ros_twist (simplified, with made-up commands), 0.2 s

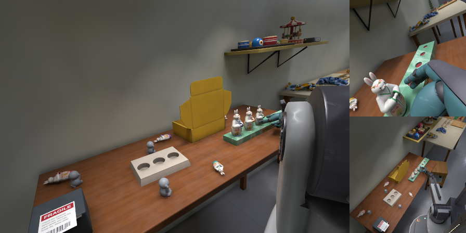R 290 -703 59, 88 -24 -40, -28 -96 -5, 64, tips 15 8 122, 24 87 123, 7 87 123, -9 31 77, -18 33 68. Base. Camera 118 225 415, 60 -73 -33, -79 -61 -10

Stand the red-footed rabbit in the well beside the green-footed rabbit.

twist: {linear: {x: -0.004, y: 0.001, z: 0.001}, angular: {x: 0.00, y: 0.00, z: 0.00}}
gripper: {position: 0.064}
thumb: {thumb_x: 0.000, thumb_y: 0.000, thumb_z: 0.000}
index: {index_x: 0.000, index_y: 0.000, index_z: 0.000}
middle: {middle_x: 0.000, middle_y: 0.000, middle_z: 0.000}
ring: {ring_x: 0.000, ring_y: 0.000, ring_z: 0.000}
little: {little_x: 0.000, little_y: 0.000, little_z: 0.000}
cmd_vel: {linear: {x: 0.000, y: 0.000}, angular: {z: 0.00}}
